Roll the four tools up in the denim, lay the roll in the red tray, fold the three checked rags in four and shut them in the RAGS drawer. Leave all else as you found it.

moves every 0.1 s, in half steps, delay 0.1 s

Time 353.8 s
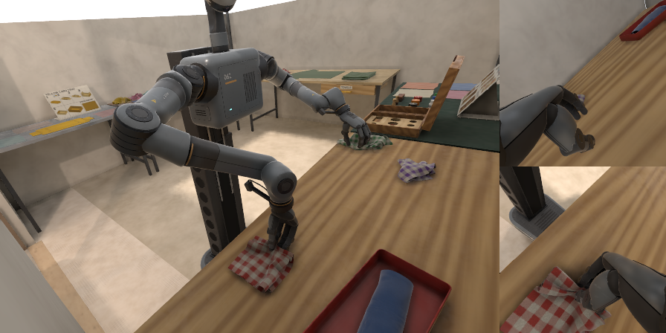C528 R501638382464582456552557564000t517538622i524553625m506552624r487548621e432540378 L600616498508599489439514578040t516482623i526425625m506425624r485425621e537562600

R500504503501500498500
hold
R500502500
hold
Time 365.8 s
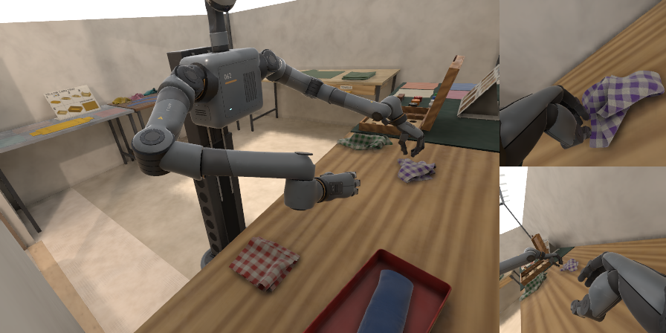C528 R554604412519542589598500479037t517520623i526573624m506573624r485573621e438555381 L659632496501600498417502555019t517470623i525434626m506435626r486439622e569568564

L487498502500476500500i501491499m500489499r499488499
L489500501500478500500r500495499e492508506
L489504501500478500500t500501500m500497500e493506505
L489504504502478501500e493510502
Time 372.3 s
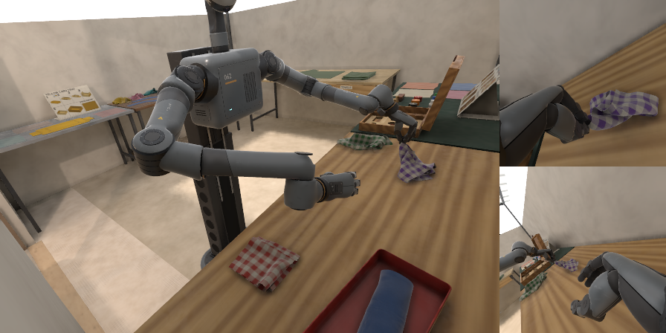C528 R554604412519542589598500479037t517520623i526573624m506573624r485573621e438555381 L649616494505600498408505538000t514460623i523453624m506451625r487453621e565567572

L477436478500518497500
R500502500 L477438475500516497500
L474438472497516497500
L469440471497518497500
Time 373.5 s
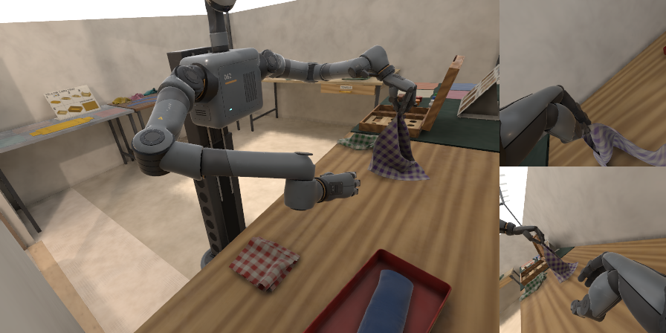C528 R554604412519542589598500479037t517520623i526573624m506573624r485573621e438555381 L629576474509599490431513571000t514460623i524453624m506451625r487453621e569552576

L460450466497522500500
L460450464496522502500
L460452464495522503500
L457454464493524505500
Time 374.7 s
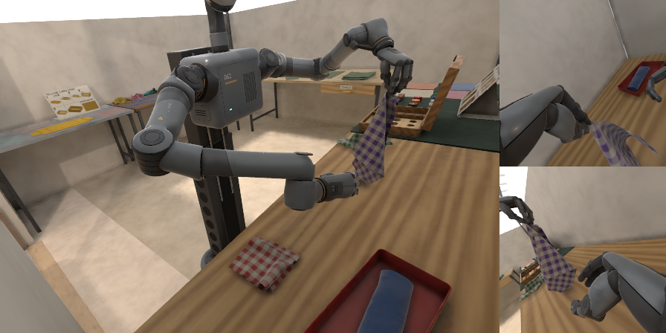C528 R554604412519542589598500479037t517520623i526573624m506573624r485573621e438555381 L609553456499598480462518591000t515460623i524452624m506453624r487453621e576548566

hold
hold
hold
hold
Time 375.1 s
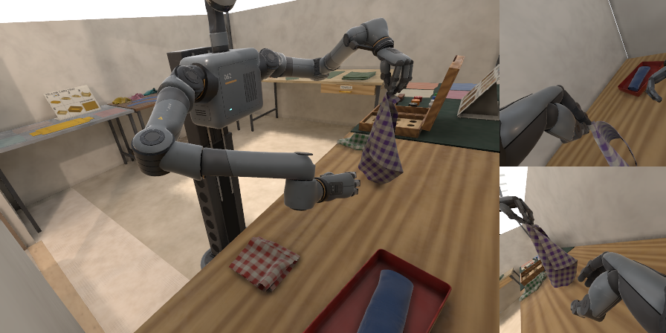C528 R554604412519542589598500479037t517520623i526573624m506573624r485573621e438555381 L609553456499598480462518591000t514460623i524452624m506453624r487453621e576548566

hold
hold
hold
hold
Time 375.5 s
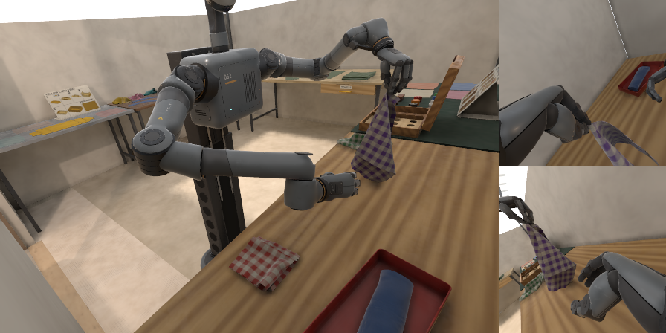C528 R554604412519542589598500479037t517520623i526573624m506573624r485573621e438555381 L609553456499598480462518591000t514460623i524452624m506453624r487453621e576548566

hold
hold
hold
hold
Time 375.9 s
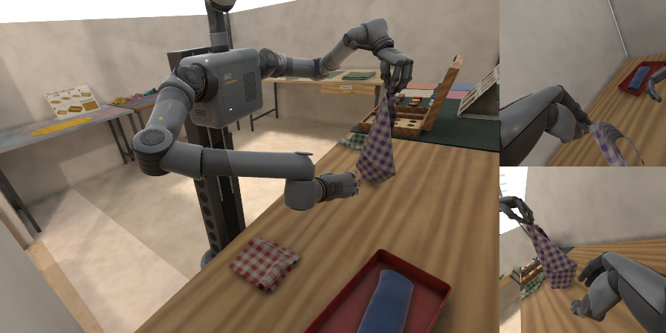C528 R554604412519542589598500479037t517520623i526573624m506573624r485573621e438555381 L609553456499598480462518591000t514460623i524452624m506453624r487453621e576548566

hold
hold
hold
hold
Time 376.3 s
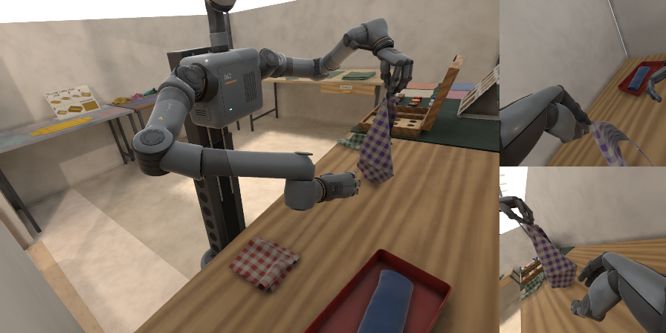C528 R554604412519542589598500479037t517520623i526573624m506573624r485573621e438555381 L609553456499598480462518591000t514460623i524452624m506453624r487453621e576548566

hold
hold
hold
hold
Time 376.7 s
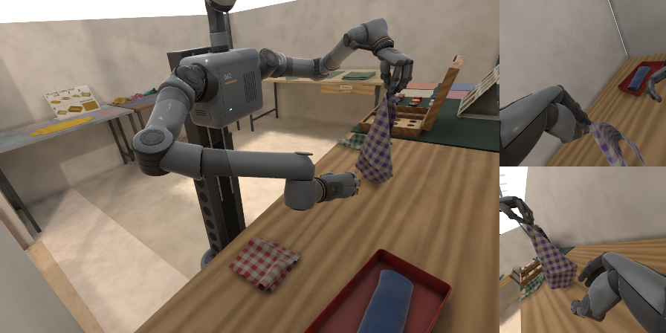C528 R554604412519542589598500479037t517520623i526573624m506573624r485573621e438555381 L609553456499598480462518591000t514460623i524452624m506453624r487453621e576548566

hold
hold
hold
hold
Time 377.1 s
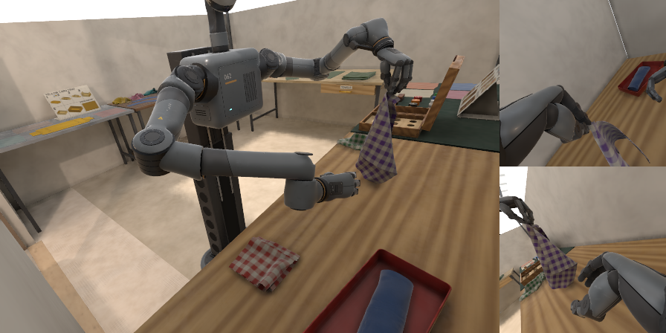C528 R554604412519542589598500479037t517520623i526573624m506573624r485573621e438555381 L609553456499598480462518591000t514460623i524452624m506453624r487453621e576548566

hold
hold
hold
hold
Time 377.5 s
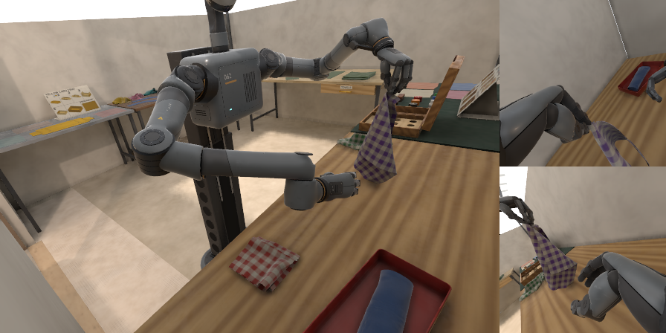C528 R554604412519542589598500479037t517520623i526573624m506573624r485573621e438555381 L609553456499598480462518591000t515460623i524452624m506453624r487453621e576548566

hold
hold
hold
hold
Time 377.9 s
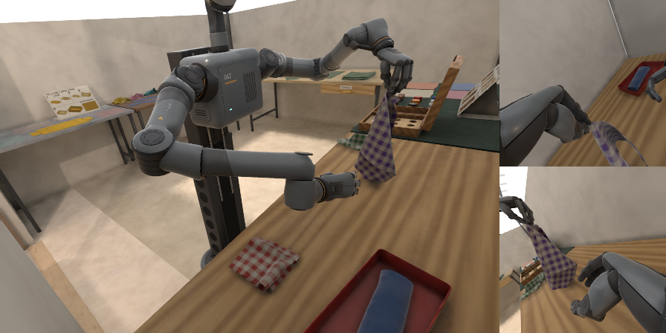C528 R554604412519542589598500479037t517520623i526573624m506573624r485573621e438555381 L609553456499598480462518591000t514460623i524452624m506453624r487453621e576548566

hold
hold
hold
hold
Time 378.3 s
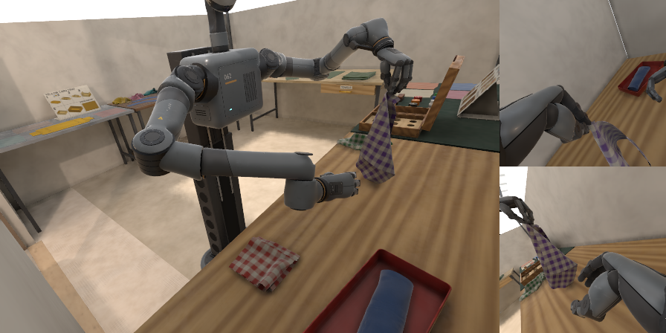C528 R554604412519542589598500479037t517520623i526573624m506573624r485573621e438555381 L609553456499598480462518591000t514460623i524452624m506453624r487453621e576548566

hold
hold
hold
hold
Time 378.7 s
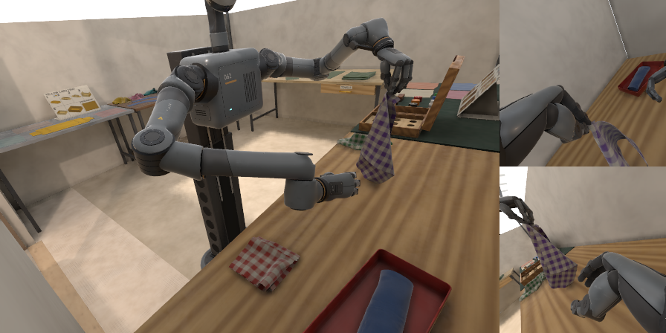C528 R554604412519542589598500479037t517520623i526573624m506573624r485573621e438555381 L609553456499598480462518591000t514460623i524452624m506453624r487453621e576548566

hold
hold
hold
hold
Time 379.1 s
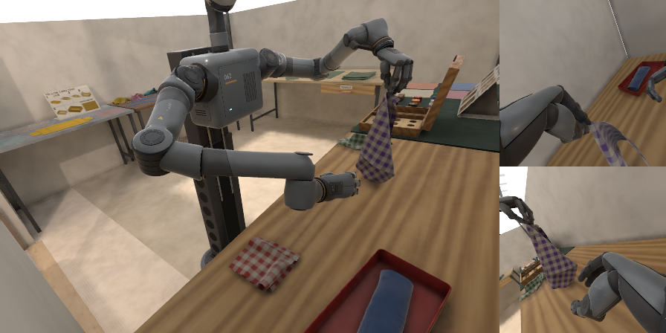C528 R554604412519542589598500479037t517520623i526573624m506573624r485573621e438555381 L609553456499598480462518591000t514460623i524452624m506453624r487453621e576548566

hold
hold
hold
hold
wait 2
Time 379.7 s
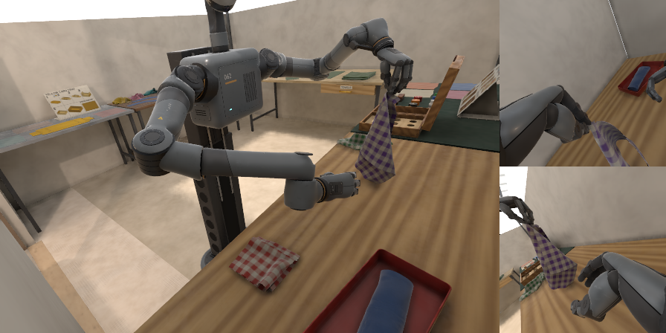C528 R554604412519542589598500479037t517520623i526573624m506573624r485573621e438555381 L609553456499598480462518591000t514460623i524452624m506453624r487453621e576548566

hold
hold
hold
R500502503500506500500 L500500500500494500500
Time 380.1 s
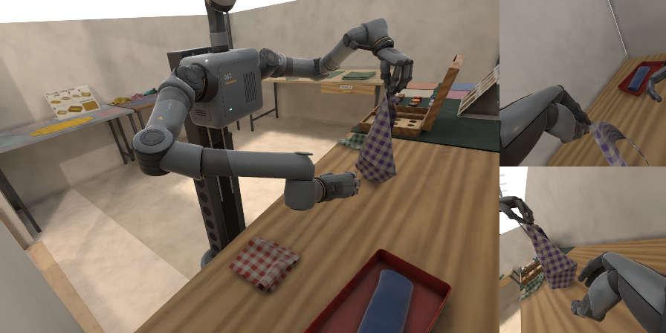C528 R554604412519542589598500479037t517520623i526573624m506573624r485573621e438555381 L609553456499598480462518591000t514460623i524452624m506453624r487453621e576548566

R500500503501514498500 L497498500500488500500
R500500506503520500500 L496496499500482500500
R501500508503524500500e475496502 L494494498500478500500
R502500513504528498500 L494494498500476500500
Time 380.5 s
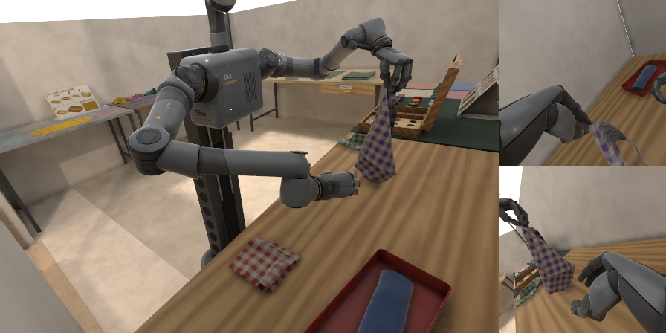C528 R555604413527541587596500470037t517520623i526573624m506573624r485573621e436554381 L609552456500598480455518587000t515460623i524452624m506453624r487453621e576547566

R504498514504530498500 L496494499500474500500
R506498515504528498500 L496496499500474500500
R507498514503528497500 L496496499500474500500
R507498516503528497500 L494496498500474500500
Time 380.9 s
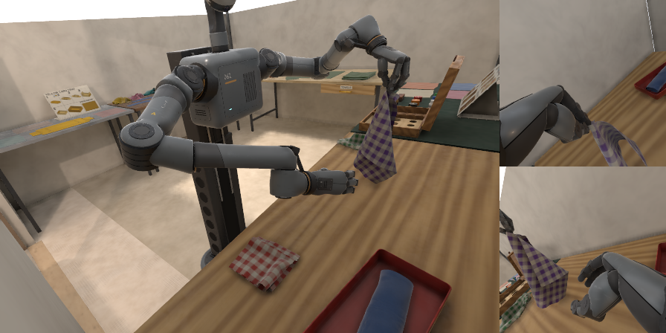C528 R556603415543539581588500453037t517520623i526573624m506573624r485573621e433550380 L608551456503598480441518579000t515460623i524452624m506453624r487453621e577546566

R507498516504528498500 L495496496500474500500
R506498515504528498500 L495498496500474500500
R507498516503528497500 L496498499500474500500
R509498518503528497500 L496498499501474498500
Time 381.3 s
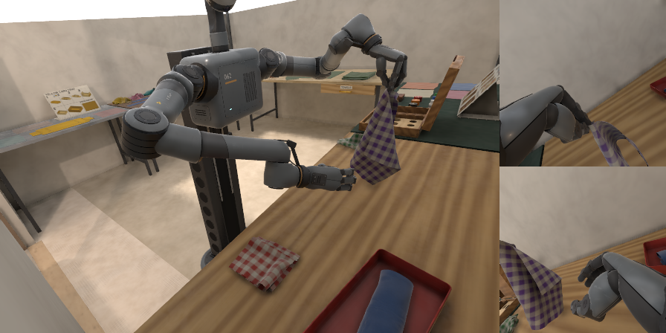C528 R558602418562536570575500434037t517520623i526573624m506573624r485573621e437542378 L607549455507598481425518564000t515460623i524452624m506453624r487453621e578546562

R510498519501528498500 L494498498501474498500
R512498520501528498500 L494498498500474500500
R513498522503528497500 L494500498502474501500
R513500524503528497500 L495500496502474501500
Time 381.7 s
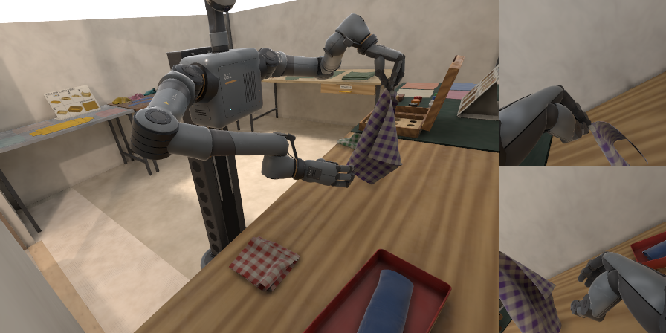C528 R561601422576534556559500419037t517520623i526573624m506573624r485573621e443544378 L606548455511598484414518548000t515460623i524452624m506453624r487453621e580545558

R513498524503528497500 L495498496500474500500
R516496524503528497500e532548514 L494498498500474500500
R518496525501528498500e536554520 L496500499500474500500e507492470
R519496527500528497500e542554525 L497500497500474500500
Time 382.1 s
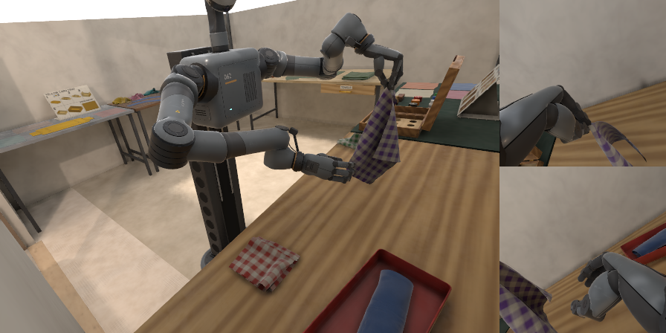C528 R564601426586531541543500410037t517520623i526573624m506573624r485573621e450552380 L605548455513598486407517532000t515460623i524452624m506453624r487453621e582545551

R519496527501528496500e549550528 L495500496500474500500e508482472
R521496528501528496500 L494502498500474500500e508472475
R521496528500528497500 L496500499501474498500e508466478
R518496525501524498500e539546538 L496500499500478500500e505472481
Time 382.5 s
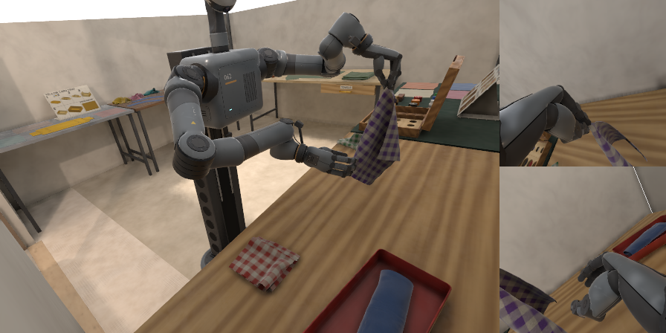C528 R569599431594529520521500402037t517520623i526573624m506573624r485573621e460563386 L604548454516598489402517511000t515460623i524452624m506453624r487453621e584541545

R513500519501516498500e523540532 L497502500500484500500
R506500508500508497500 L498502499e502490488
Le501492496
R500500500500500500500
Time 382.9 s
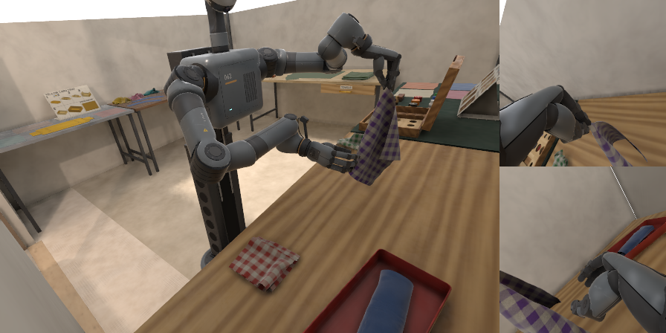C528 R572598435596528508509500400037t517520623i526573624m506573624r485573621e466571393 L604548454518598491402518499000t515460623i524452624m506453624r487453621e584538542

hold
hold
hold
hold
R511502499e502506507
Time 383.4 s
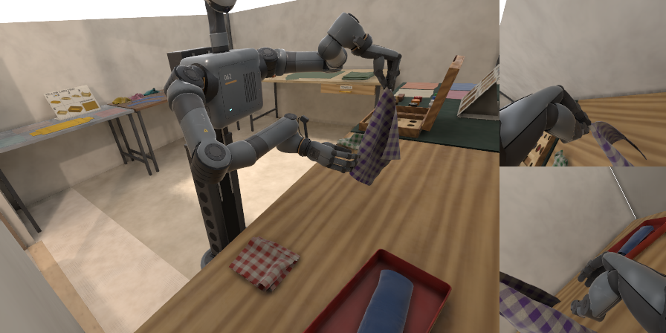C528 R572598435596528508508500400037t517520623i526573624m506573624r485573621e466571393 L604548454518598491402518499000t515460623i524452624m506453624r487453621e584537542

R524504499e504514514
R537506500e509522521
R545506499e518520523
R548506499e519520524
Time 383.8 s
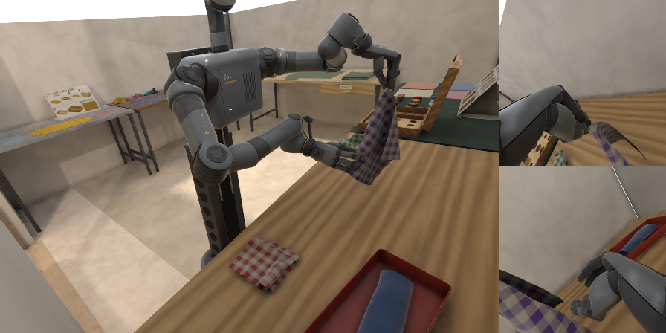C528 R577599435596528508508500400037t517520623i526573624m506573624r485573621e467574395 L604548454518598491402518499000t515460623i524452624m506453624r487453621e584537542

R545506499e516522527
R543508499e519516527
R541508501 L497500500500498500500
R538508501e519512524
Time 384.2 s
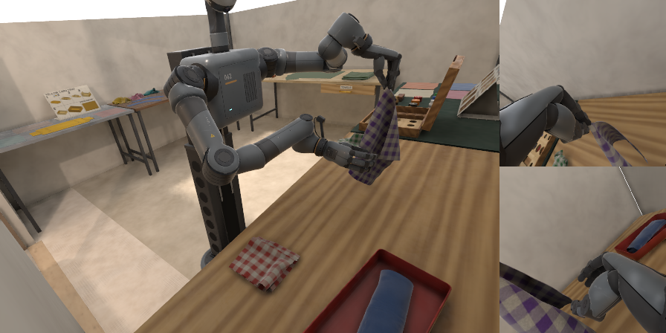C528 R587600435596528508508500400037t517520623i526573624m506573624r485573621e471578401 L604548454518598491402518499000t515460623i524452624m506453624r487453621e584537542

R536510501e512520529 L500502500
R533510501e515516526
R531508503e522504521
R530510505e524498518
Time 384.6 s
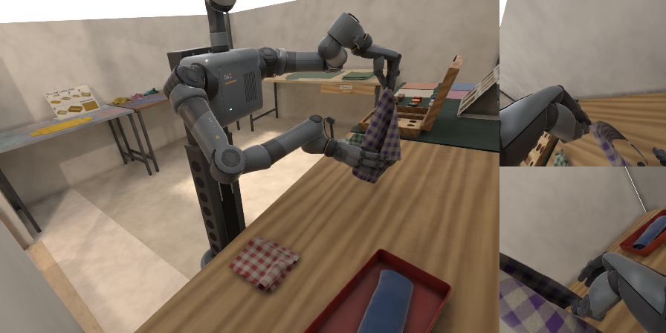C528 R595601435596528508509500400037t517520623i526573624m506573624r485573621e475581406 L604548454518598491402518498000t515460623i524452624m506453624r487453621e584537542

R529510503
R521510502
R514508502
hold
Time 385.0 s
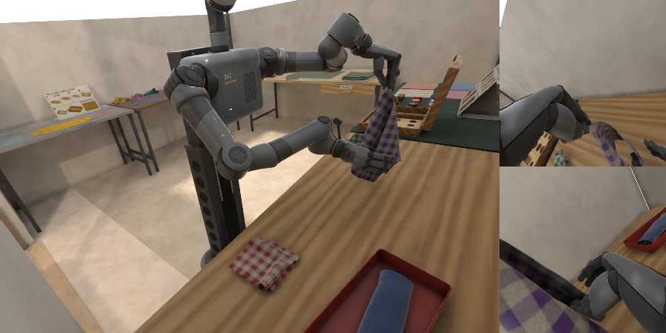C528 R601603436596528508509500400037t517520623i526573624m506573624r485573621e479580410 L604548454518598491402518498000t515460623i524452624m506453624r487453621e584537542

hold
hold
hold
hold
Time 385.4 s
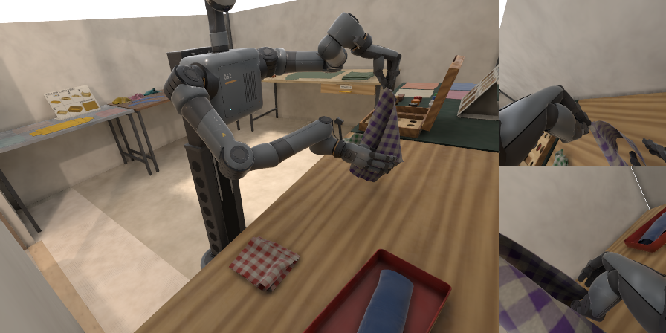C528 R602604436596528508509500400037t517520623i526573624m506573624r485573621e480580410 L604548454518598491402518498000t515460623i524452624m506453624r487453621e584537542

hold
R500502500
hold
hold
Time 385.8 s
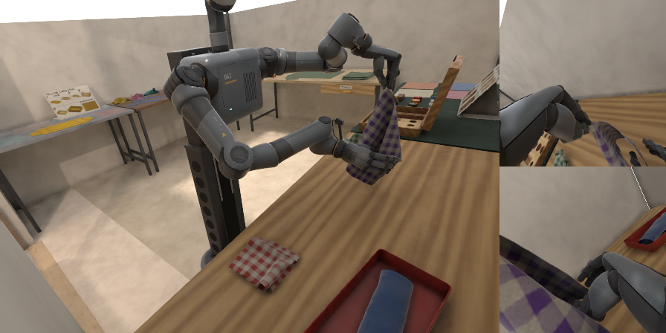C528 R602604436596528508509500400037t517520623i526573624m506573624r485573621e480580410 L604548454518598491402518498000t515460623i524452624m506453624r487453621e584537542

hold
hold
hold
hold
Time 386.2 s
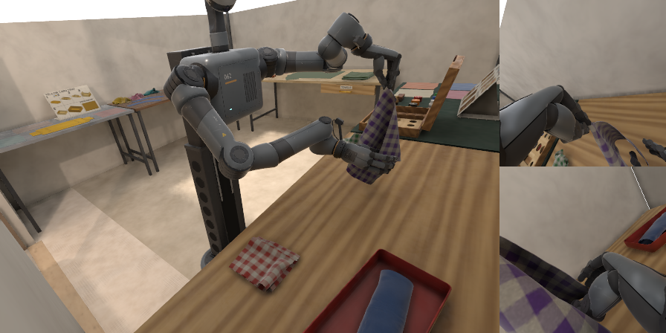C528 R602604436596528508509500400037t517520623i526573624m506573624r485573621e480580410 L604548454518598491402518498000t515460623i524452624m506453624r487453621e584537542

hold
hold
hold
hold
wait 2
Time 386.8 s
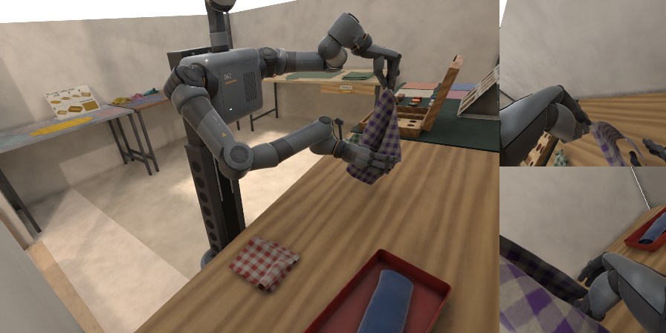C528 R602604436596528508509500400037t517520623i526573624m506573624r485573621e480580410 L604548454518598491402518498000t515460623i524452624m506453624r487453621e584537542

hold
hold
hold
hold
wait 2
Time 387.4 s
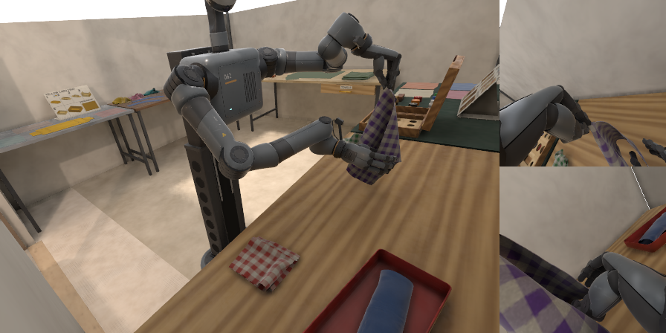C528 R602604436596528508509500400037t517520623i526573624m506573624r485573621e480580410 L604548454518598491402518498000t515460623i524452624m506453624r487453621e584537542

hold
hold
R496502502t500502500i500498500m500498500r500497500
R493504502t500504500i500496500m500496500r500495500
R492504504t500504500i500496500m500496500r500495500
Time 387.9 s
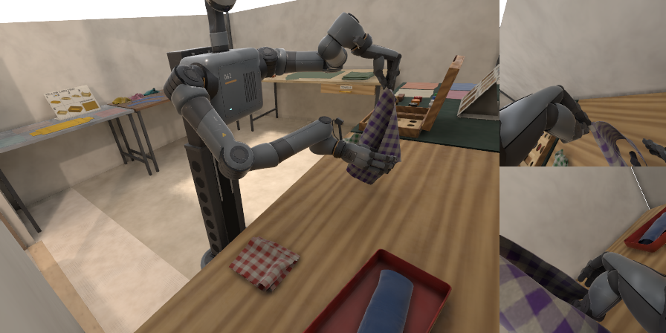C528 R602604436596528508509500400036t517521623i526573624m506573624r485572621e480581410 L604548454518598491402518498000t515460623i524452624m506453624r487453621e584537542

R492504504t500504500i500496500m500496500r500495500
R492504504t500503500i500496500m500496500r500495500
R492504504t500503500i500496500m500496500r500495500
R495502503t500503500i500496500m500496500r500495500
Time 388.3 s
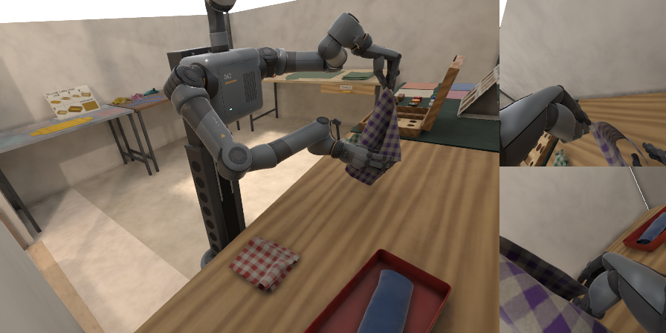C528 R600604436596528508509500400026t517525623i525568625m506568624r486566621e479581410 L604548454518598491402518498000t515460623i524452624m506453624r487453621e584537542

Rt500503500i500496500m500496500r500495500
Rt500504500i500496500m500496500r500495500
Rt500504500i500496500m500496500r500494500
Rt500504500i500495500m500496500r500494500
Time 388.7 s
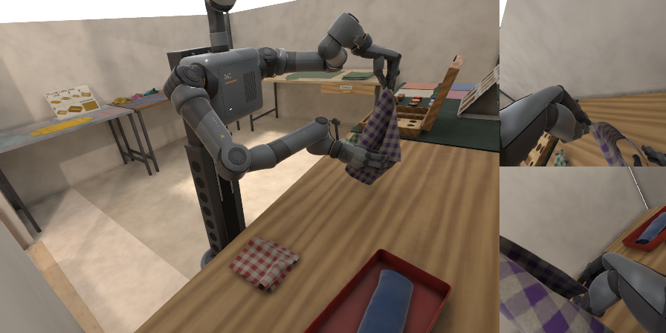C528 R599604437596528508509500400018t517529623i525563625m506563624r486560621e478581410 L604548454518598491402518498000t515460623i524452624m506453624r487453621e584537542

Rt500504500i500495500m500496500r501494500
Rt500504500i500495500m500496500r501494500
Rt500504500i500495500m500495500r501494500
Rt500504500i500495500m500495500
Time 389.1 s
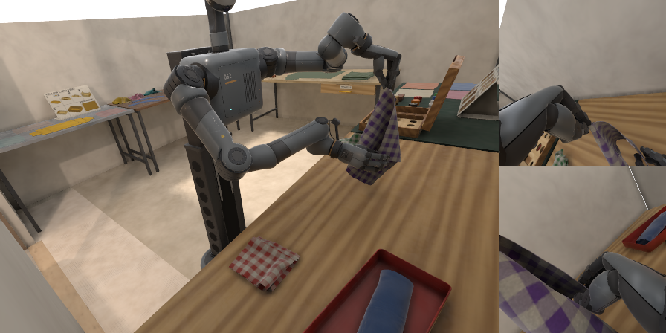C528 R599604437596528508509500400007t517534623i524557625m506558624r487552621e478581410 L604548454518598491402518498000t515460623i524452624m506453624r487453621e584537542

Rt500504500i499495500m500495500
Rt500504500i499494499m500495500
Rt500505500m500495500
Rt500506500m500495500
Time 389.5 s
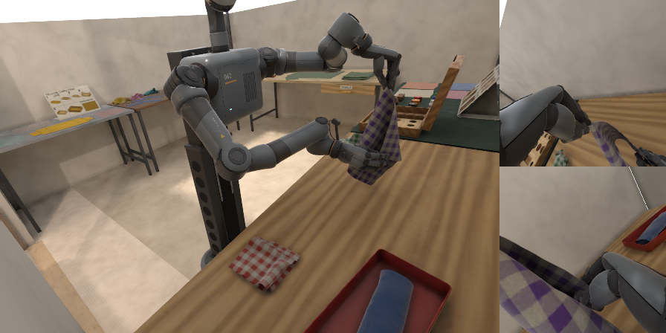C528 R599604437596528508509500400000t517537624i524552625m506552625r487548621e478581410 L604548454518598491402518498000t515460623i524452624m506453624r487453621e584537542

Rt500506498m500498499
Rt502517494i499489496m500494497
Rt503527489i499483493m500491495
Rt504529487i499482492m500491495
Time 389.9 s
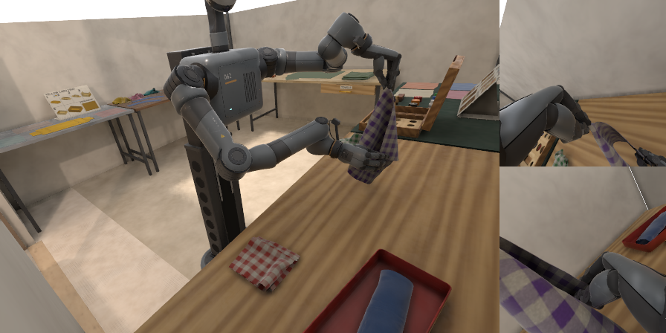C528 R599604437596528508509500400000t516538624i524551625m506550625r487548621e478581410 L604548454518598491402518498000t515460623i524452624m506453624r487453621e584537542

hold
hold
hold
hold
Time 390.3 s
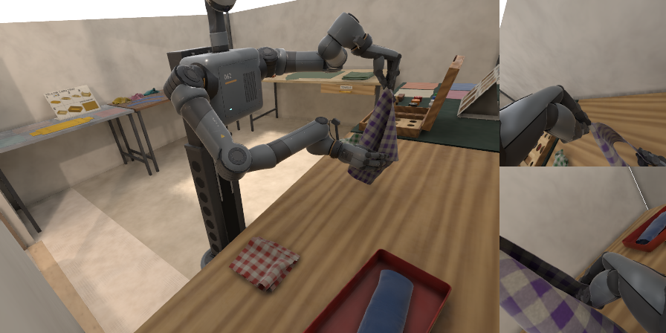C528 R599604437596528508509500400000t516540624i524551625m506549625r487548621e478581410 L604548454518598491402518498000t515460623i524452624m506453624r487453621e584537542

hold
hold
hold
hold
R498502499500492500500
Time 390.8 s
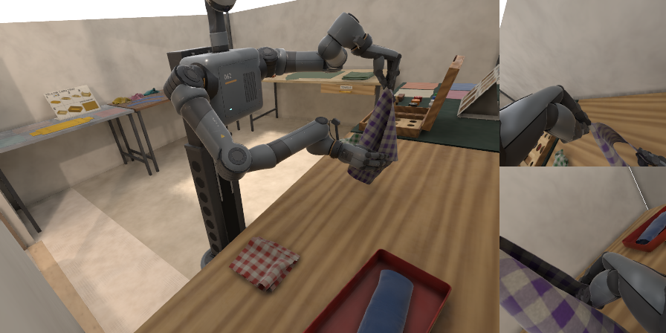C528 R599604437596528508509500400000t516540624i524551625m506549625r487548621e478581410 L604548454518598491402518498000t515460623i524452624m506453624r487453621e584537542

R498502496501482498500 L502502501500502500500e501488508
R498500493501472496500
R498500493501464496500 L499502502500502500500
R498500493501462496500 L497502503500504500500
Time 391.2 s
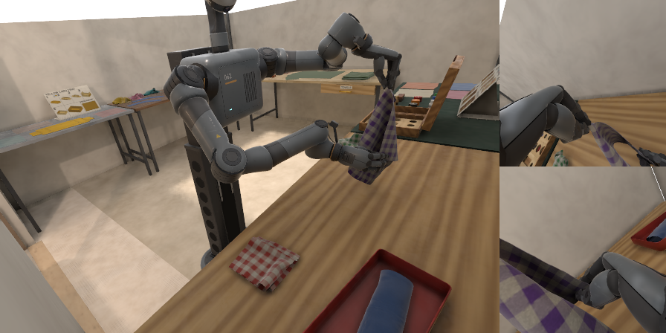C528 R599604437594526523524500403000t516540624i524551625m506550625r487548621e475580405 L604548454518598491402518499000t515460623i524452624m506453624r487453621e585535543

R496500492501462496500 L500502503502504501500
R495498493500464497500 L500502503502504501500
R494498492501464498500 L499502504499504502500
R495498490501466498500e490458465 L499502504500506500500
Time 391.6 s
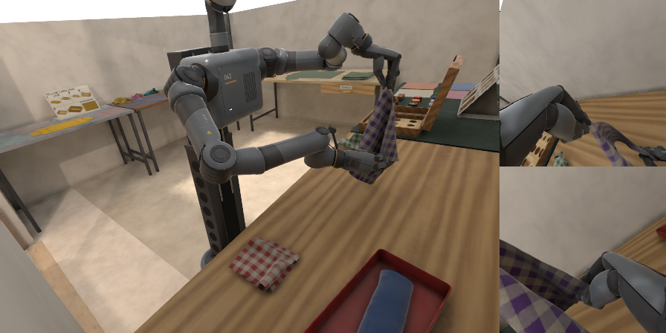C528 R598604436586524545546500411000t515540623i524551625m506550625r487548621e470574397 L604548454517598492401517502000t515460623i524452624m506453624r487453621e584535544

R495496490501466498500e496454468 L499502504500506500500
R494494492501468498500e499456473 L499504504502506501500
R492496491501470498500e498462477 L498504506502508501500
R492496491500472500500e499470483 L498502506500508500500
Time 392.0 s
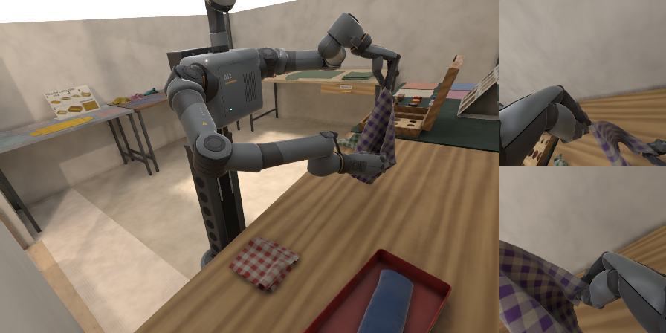C528 R596602435571522567569500427000t515541623i524551625m506550625r487548621e468565390 L604548455516598491402516507000t515460623i524452624m506453624r487453621e584535547

R491494492500472500500e495480488 L498504506500508500500
R489492491501474498500e491492492 L496504505502508501500
R489494491501476498500 L496504505502508501500
R489494491500478500500 L496504505502508501500
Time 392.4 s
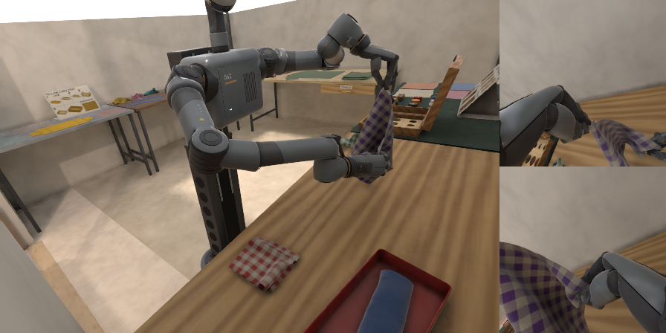C528 R594600433556521580582500443000t515541623i524551625m506550625r487548621e467561387 L603548457515598491402516514000t515460623i524452624m506453624r487453621e583535550

R488494493500478500500m500490495 L498504506502510501500
R489492491500480500500 L498502506502510501500
R488492493500482500500 L498502506502510501500
R486490491498484499500 L496504507502510501500
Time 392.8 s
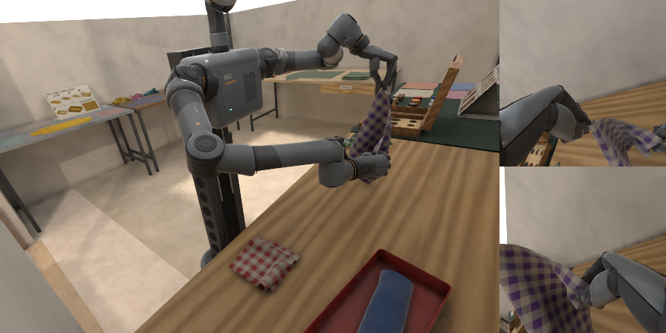C528 R591598432543521588590501456000t515541623i524552625m506550626r487548621e465564388 L602549458513599491403515521000t515460623i524452624m506453624r487453621e583535553

R485492493500486500500 L495506506502510501500
R486492491500488500500 L495504506500510500500
R486490491500490500500 L498504506500510500500
R484490491496490502500 L496506507502512501500
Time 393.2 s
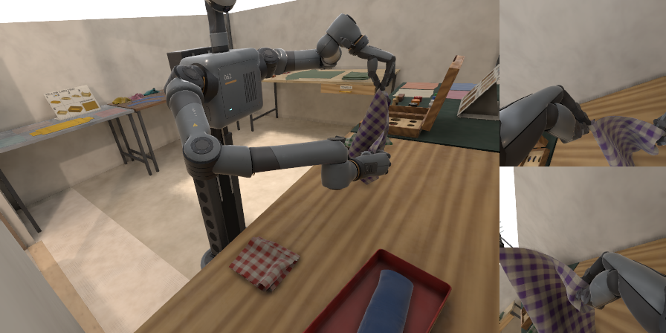C528 R588596430534521592594500466000t515541623i524552625m506551626r487548621e463564388 L602549459512599490405514528000t515460623i524452624m506453624r487453621e582535557

R481486492493490502500 L495506506503514503500
R478482492486492504500 L494506508504514501500
R475478492479492506500 L492506509503516500500
R474476491474492507500 L494508510503518500500
